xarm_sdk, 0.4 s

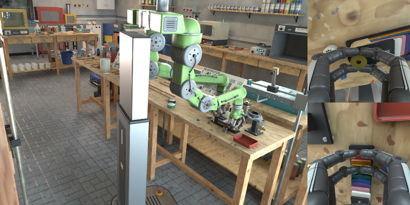R 553 -90 839, 14 4 -99, -96 -23 -14, 3, tips 18 -10 130, 18 9 130, -18 10 131, -18 -9 130. L 511 63 866, 0 0 -100, -3 -100 0, 0, tips 19 8 128, 18 -7 128, -18 -7 128, -18 6 128. Base. Camera -502 -1263 1574, 35 86 -37, 93 -36 5
right.set_servo_cartesian([552.6, -90.4, 839.4, -171.8, 0.5, -76.4])
right.set_gripper_position(20)
right.move_thumb(18.2, -9.7, 130.3)
right.move_index(18.4, 9.2, 130.4)
right.move_middle(-18.4, 9.8, 130.7)
right.move_ring(-18.4, -8.9, 130.3)
left.set_servo_cartesian([510.9, 63.4, 865.9, 180.0, 0.2, -1.8])
left.set_gripper_position(0)
left.move_thumb(18.6, 8.0, 127.9)
left.move_index(18.4, -7.1, 127.9)
left.move_middle(-18.4, -6.7, 127.7)
left.move_ring(-18.4, 6.2, 128.0)
base.move(0.0, 0.0, 0.0)

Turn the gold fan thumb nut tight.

right.set_servo_cartesian([551.1, -90.2, 835.5, -171.9, 0.3, -76.4])
right.set_gripper_position(17)
right.move_thumb(18.2, -9.6, 130.3)
right.move_index(18.4, 9.1, 130.3)
right.move_middle(-18.4, 15.2, 134.5)
right.move_ring(-18.4, -9.1, 130.5)
left.set_servo_cartesian([511.3, 62.6, 866.3, 180.0, -0.1, -58.0])
left.move_thumb(18.7, 6.5, 128.9)
left.move_index(18.4, -5.3, 128.2)
left.move_middle(-18.4, -5.3, 128.5)
left.move_ring(-18.4, 4.9, 128.3)
base.move(0.0, -0.1, 0.0)
